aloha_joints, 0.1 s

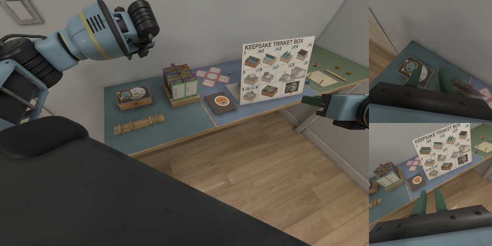R joints 70 36 -27 126 -136 87 27, 552 -173 289, 75 34 -57, 42 -91 0, 20. L joints 112 52 -80 92 -137 107 95, 595 463 265, 30 65 -70, 91 -42 1, 41. Torso joints 433. Base. Head 25 53. Camera 164 33 534, 55 25 -80, 42 -91 0
[1.954, 0.916, -1.399, 1.613, -2.388, 1.861, 1.654, 0.37, 1.229, 0.623, -0.471, 2.194, -2.379, 1.523, 0.474, 0.18, 0.433, 0.000, 0.000, 0.000, 0.430, 0.920]

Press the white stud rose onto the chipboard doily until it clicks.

[1.956, 0.903, -1.402, 1.596, -2.388, 1.865, 1.645, 0.36, 1.227, 0.624, -0.470, 2.188, -2.377, 1.518, 0.470, 0.18, 0.433, 0.032, -0.019, 0.000, 0.429, 0.921]
